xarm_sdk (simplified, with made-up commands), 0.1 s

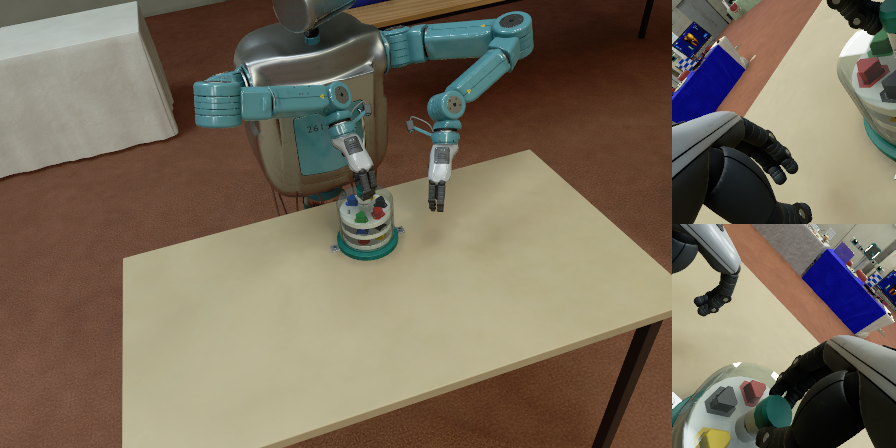R 413 -25 159, 0 0 -100, 100 -2 0, 27, tips 15 24 124, 24 66 125, 7 65 125. L 484 135 111, 0 0 -100, -85 53 0, 29, tips 15 -24 124, 24 -69 125, 7 -69 125. Base. Camera 1399 -414 941, -74 23 -64, 38 92 -10
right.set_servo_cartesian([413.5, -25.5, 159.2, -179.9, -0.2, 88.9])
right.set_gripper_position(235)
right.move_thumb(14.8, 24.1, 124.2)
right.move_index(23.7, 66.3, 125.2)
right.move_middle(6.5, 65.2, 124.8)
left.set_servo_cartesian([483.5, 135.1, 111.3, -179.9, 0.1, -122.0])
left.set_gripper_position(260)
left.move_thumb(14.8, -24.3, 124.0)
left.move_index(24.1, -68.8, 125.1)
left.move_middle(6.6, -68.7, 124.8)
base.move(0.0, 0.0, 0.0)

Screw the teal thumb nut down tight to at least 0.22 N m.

right.set_servo_cartesian([414.1, -24.8, 159.6, -179.7, 0.3, 61.8])
right.set_gripper_position(98)
right.move_thumb(17.8, 39.7, 120.7)
right.move_index(22.9, 60.8, 124.0)
right.move_middle(5.5, 59.2, 122.9)
left.set_servo_cartesian([483.8, 135.2, 110.9, -179.9, 0.0, -121.9])
left.set_gripper_position(263)
left.move_thumb(15.1, -24.8, 124.1)
left.move_middle(6.5, -68.8, 124.7)
base.move(0.1, 0.1, 0.0)
